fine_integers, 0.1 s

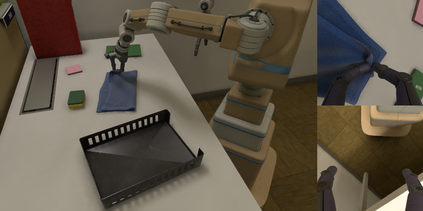R 336 -154 73, 0 0 -100, 0 100 0, 126, tips 0 -74 146, 0 74 147. L 634 238 45, 41 -3 -91, 88 -27 40, 0, tips 0 10 144, 0 -6 143. Camera -76 1031 672, 39 -67 -64, -86 -50 0
33574,-15432,7269,12,-31394,21,12610,0,-7440,14611,0,7366,14673,63412,23845,4527,22570,17021,4569,20,0,1046,14430,0,-635,14306

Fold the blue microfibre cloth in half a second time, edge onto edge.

33566,-15425,7274,13,-31404,19,12610,0,-7436,14613,0,7360,14675,63595,23919,4381,22527,16974,4692,341,0,1701,14434,0,-1437,14408
